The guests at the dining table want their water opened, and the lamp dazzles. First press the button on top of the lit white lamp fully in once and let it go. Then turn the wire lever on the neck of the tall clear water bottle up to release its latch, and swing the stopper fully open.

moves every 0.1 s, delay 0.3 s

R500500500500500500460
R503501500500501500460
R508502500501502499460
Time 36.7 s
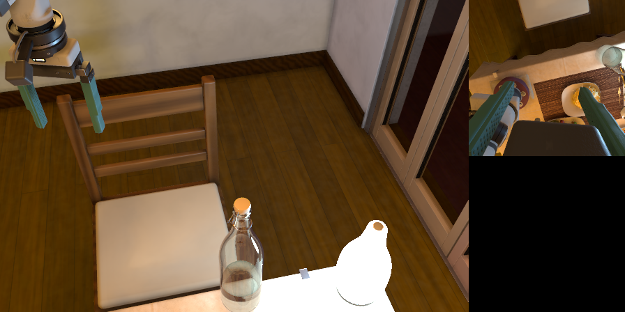C548 R441631381500600500599500487080

R517503499503503498500
R526506499504506497460
R537508499506508495460
R547511498507510494463
R553512498508512493500
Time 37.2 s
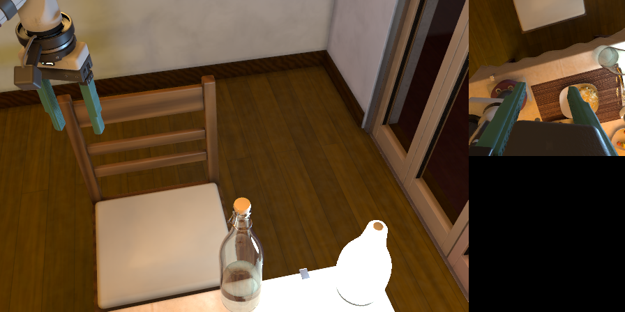C548 R446632380501600503599499484044

R556512498509513493500
R557511498509513492500
R557511497509513492500
R557512497509513492500
R557512497509512492500
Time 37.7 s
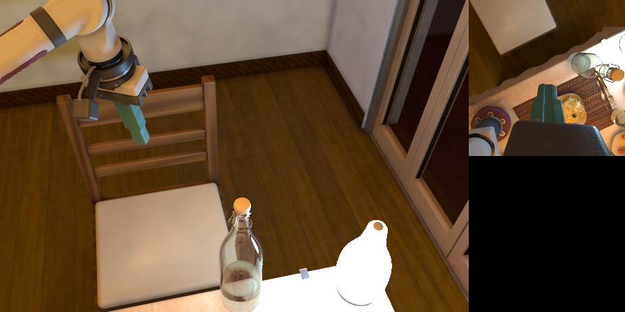C548 R470637379512598514593494464000

R557512497508512492500
R556514497508513493500
R556516497508513493500
R555517497509512492500
R554519497509512492500
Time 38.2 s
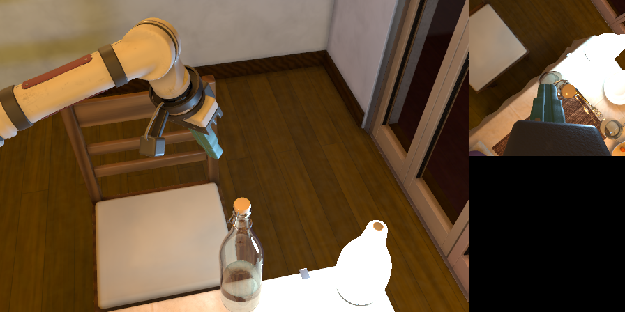C548 R499644378527593524582490444000

R553521497508512492500
R553523497508512493500
R552524497508512493500
R551526497508511493500
R550527496508511493500
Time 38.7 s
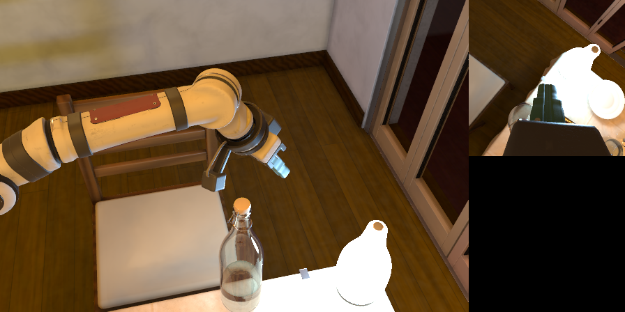C548 R526654376543585529568491427000

R549528497508511493500
R548528497507511493500
R544526497506510494500
R539523497506509494500
R529517498505507495500
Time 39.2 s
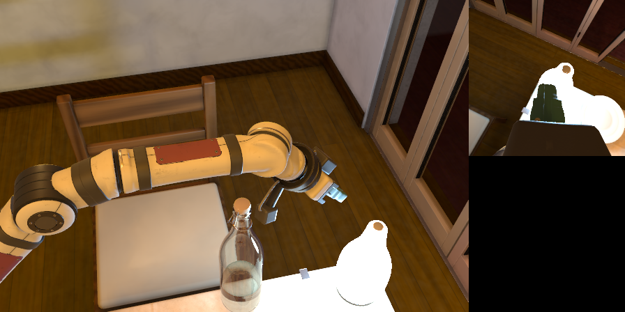C548 R551667374557576531552496414000

R519511499503504497500
R511506500502502498500
hold
hold
hold
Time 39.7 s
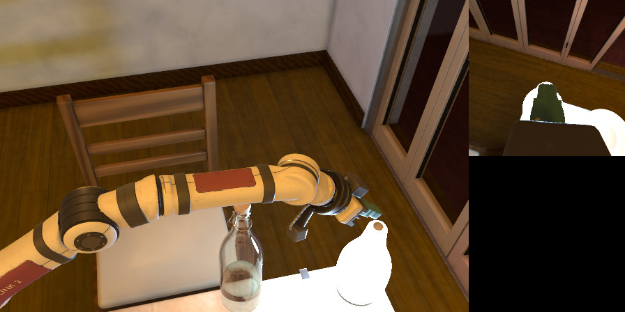C548 R567676372565570529541500409000

R503504501
R505509502
R508514504
R510516504
R508517503
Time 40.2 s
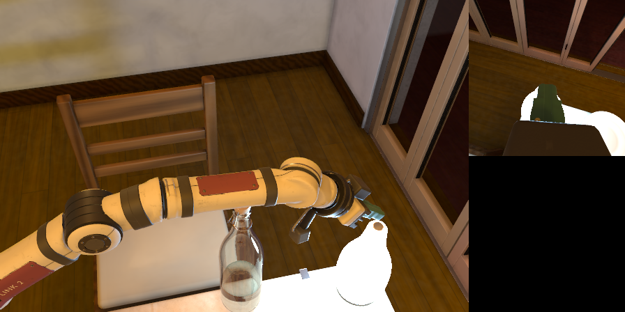C548 R568678373566569529541500409000

R505515502
R503513502
R501511501
R500509500
R500508500
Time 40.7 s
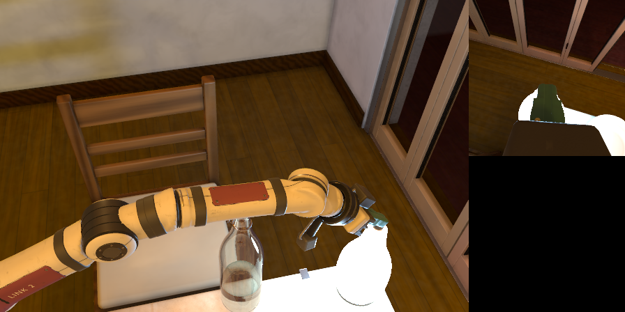C548 R571686374566569529541500409000

R500509500
hold
hold
R499510500
R499511500
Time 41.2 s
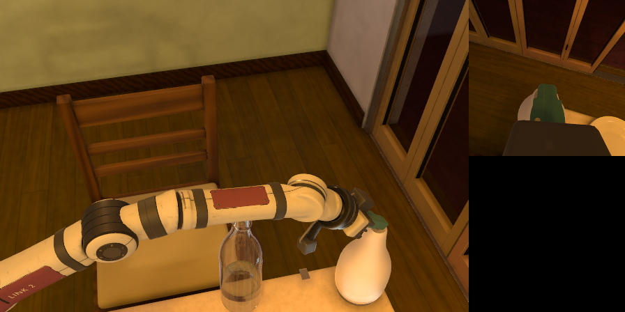C548 R572687374567568530541500409000

hold
hold
R499505500
R498498500
R497486500498500502500
R493473500497500501540
